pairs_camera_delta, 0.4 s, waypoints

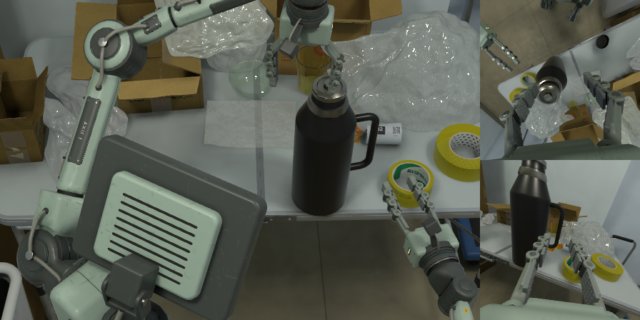R 310 56 1508, -27 -73 63, 96 -21 17, 40. L 112 -138 1399, 1 65 76, -98 -15 14, 92. Camera 1356, -1 -65 -76

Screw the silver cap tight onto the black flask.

done
